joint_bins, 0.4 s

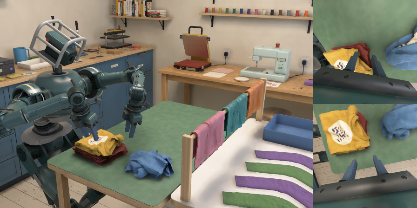R joints 96 56 -77 106 -70 92 -36, 433 -197 945, 0 31 -95, 100 -1 0, 47. L joints 106 7 -103 65 120 -94 -63, 483 5 898, -23 -1 -97, 85 -49 -20, 40. Torso joints 253. Base. Camera 1351 -1102 1534, -51 79 -33, 84 54 0

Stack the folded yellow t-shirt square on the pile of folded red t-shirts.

128 128 128 128 128 128 128 110 131 132 127 141 127 135 149 82 128 128 128 128
